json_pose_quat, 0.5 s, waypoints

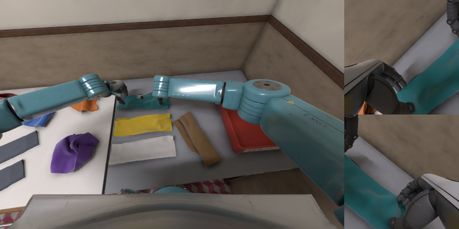R 569 54 42, 4 4 -100, 100 1 4, 37, tips 15 21 124, 21 73 125, 4 73 125. L 570 240 42, 4 -4 -100, -100 -1 -4, 37, tips 15 -21 124, 21 -73 125, 4 -73 126. Base. Head 0 57. Camera 143 0 554, 54 0 -84, 0 -100 0
{"right": {"position": [0.569, 0.054, 0.042], "rotation": [0.003, -0.703, -0.710, -0.029], "gripper": 0.037, "thumb": [0.015, 0.021, 0.124], "index": [0.021, 0.073, 0.125], "middle": [0.004, 0.073, 0.125]}, "left": {"position": [0.570, 0.240, 0.042], "rotation": [0.002, 0.709, -0.705, 0.027], "gripper": 0.037, "thumb": [0.015, -0.021, 0.124], "index": [0.021, -0.073, 0.125], "middle": [0.004, -0.073, 0.126]}, "base": [0.000, 0.000, 0.000], "head": [-0.001, 1.000]}

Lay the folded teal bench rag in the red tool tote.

{"right": {"position": [0.562, 0.057, 0.018], "rotation": [0.003, -0.697, -0.716, -0.029], "index": [0.021, 0.072, 0.125]}, "left": {"position": [0.563, 0.238, 0.019], "rotation": [0.002, 0.706, -0.708, 0.027], "gripper": 0.036, "middle": [0.004, -0.072, 0.126]}}
